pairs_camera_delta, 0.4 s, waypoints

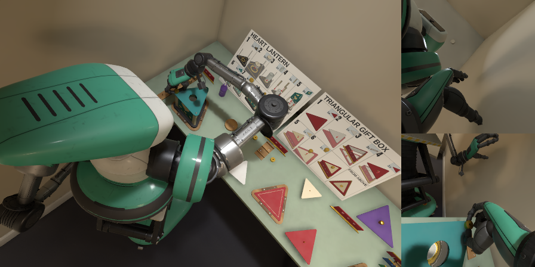R -110 -192 956, -11 36 92, -99 8 -15, 5, tips 13 33 107, 22 63 108, 6 44 71, -10 41 65, -21 40 58. L -484 -137 772, -46 -84 -29, -68 12 73, 96, tips 15 12 123, 21 -106 124, 4 -106 125, -13 -107 122, -28 -104 102. Base. Camera 945, 10 -38 -92

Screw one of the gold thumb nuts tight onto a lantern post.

R: position x=-1 y=+0 z=+0 grip=+3 thumb thumb_x=+6 thumb_y=-4 thumb_z=-1 index index_x=-4 index_y=+2 index_z=-1 middle middle_x=+0 middle_y=+0 middle_z=+0 little little_x=+0 little_y=+0 little_z=+0 | L: position x=+0 y=+0 z=+0 thumb thumb_x=+0 thumb_y=+0 thumb_z=+0 | base forward=+0 left=+0 turn_left=+0.0
